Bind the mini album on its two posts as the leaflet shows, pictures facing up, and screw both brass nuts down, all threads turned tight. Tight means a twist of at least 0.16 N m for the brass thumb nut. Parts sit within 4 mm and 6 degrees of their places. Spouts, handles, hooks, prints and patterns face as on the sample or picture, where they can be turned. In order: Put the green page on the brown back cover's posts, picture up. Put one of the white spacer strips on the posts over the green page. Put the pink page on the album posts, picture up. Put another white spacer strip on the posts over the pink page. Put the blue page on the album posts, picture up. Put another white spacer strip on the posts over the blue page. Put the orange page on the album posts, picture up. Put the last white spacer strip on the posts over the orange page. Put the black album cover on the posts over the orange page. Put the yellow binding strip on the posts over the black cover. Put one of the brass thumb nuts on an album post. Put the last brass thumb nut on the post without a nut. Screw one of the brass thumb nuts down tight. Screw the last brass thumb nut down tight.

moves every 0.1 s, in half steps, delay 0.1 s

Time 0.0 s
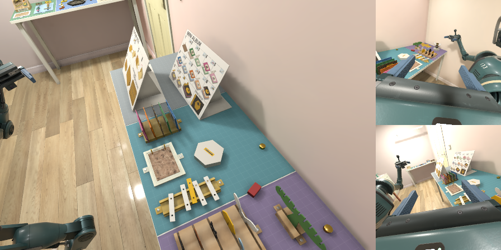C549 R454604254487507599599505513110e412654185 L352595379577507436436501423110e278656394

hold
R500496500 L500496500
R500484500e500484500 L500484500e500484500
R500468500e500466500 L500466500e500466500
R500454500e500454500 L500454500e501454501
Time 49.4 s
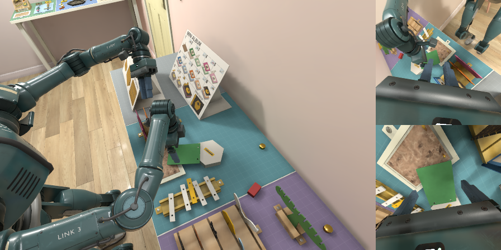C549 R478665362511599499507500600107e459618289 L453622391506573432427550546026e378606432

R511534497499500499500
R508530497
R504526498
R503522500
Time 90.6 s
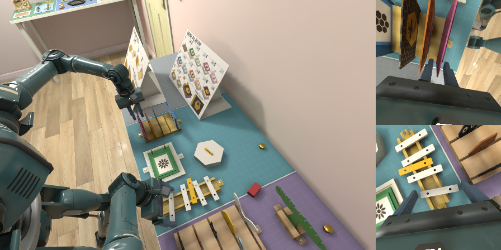C549 R474673310549587506512500401104e466588245 L431663407512598487408506462021e354606439

hold
R500500500500500500497
hold
hold
hold
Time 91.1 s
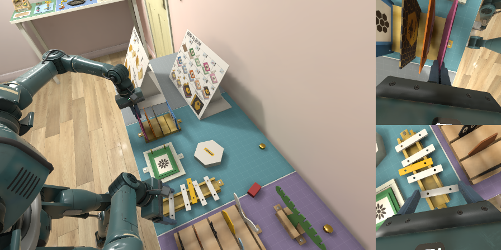C549 R474673310549587506512500401093e466588245 L431663407512598487408506462002e354606439

R490476499 L499472499
R482452499500498500500 L497444497
R476440511500488500500 L494414497
R477444522500478500500 L493402499e500464503
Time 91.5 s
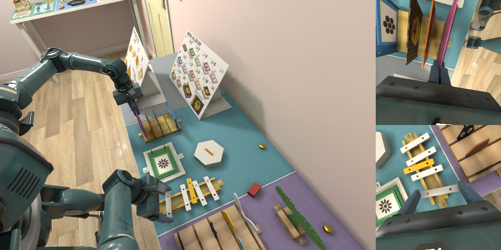C549 R472666310549587507513500401093e465585243 L431656407512598487408506462002e354604439

R483464533500470500500 L494392497499500501500e507460498
R489486539500464500500 L494396495496498504500e510464498
R493498543500462500500e499490510 L494422489489492512500
R496500543500462500500 L494454486482484519500
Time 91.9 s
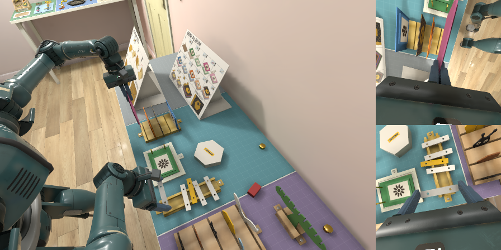C549 R468660317547587518536500407093e464580243 L430634406510598485408503461002e354597439

R494500541500462500500 L495480485478480523500
R491502541500462500500 L495492485477480525500
R491500541501462501500 L495498485475480523500
R491500541500462503500e500494508 L495498485477480522500
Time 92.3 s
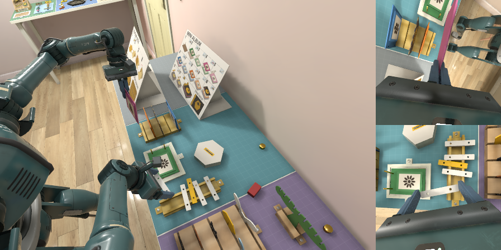C549 R467660327540587530561500421093e464580245 L428629402497595469416481449002e359595438

R493500540500462500500e500492511 L497498483477480522500
R493500540500462500500e500494514 L497498483478480523500
R493500540500462500500e500496514 L497496483477480525500
R493498540500462500500e501494517 L497496483475480523500
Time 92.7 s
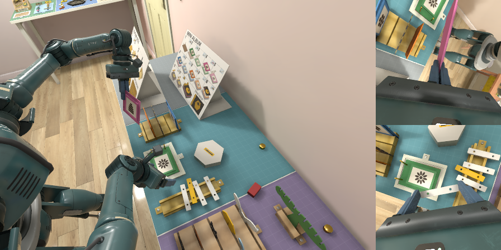C549 R465660335529587540580500441093e464578248 L428628399487587453429458443002e362596438

R490498540500462500500e501494520 L498496485477478522500
R491500538500462500500e501494520 L498496485477480522500
R491500538501462501500e501498520 L498494485478480523500
R493498540500462500500e501500525 L498494485478480523500
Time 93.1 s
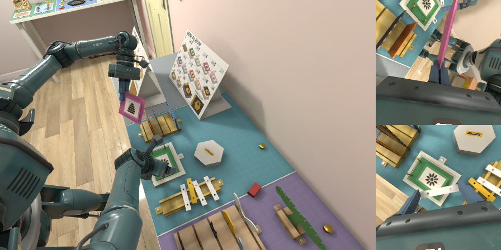C549 R463660344517587546594500466093e464577252 L427628395482575436447438442002e363598438

R491498538500462500500e502504524 L499494483477480522500
R490500537501460499500e504510523 L500494486477480522500
R490500537501460499500 L500494489478482521500
R490500537500462500500 L500494489481484518500
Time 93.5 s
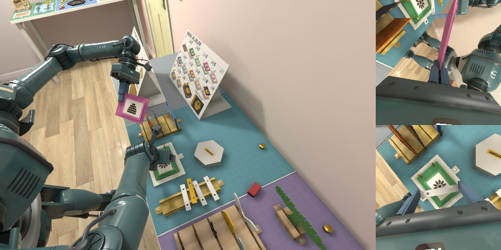C549 R461660352503587550600500494093e465578257 L427626392481560422468421448002e363601438

R490500537500462500500 L500496492486488515500
R491500536500462500500 L501496493490492510500
R493500534500464500500 L501498496495494506500
R493502531500468500500
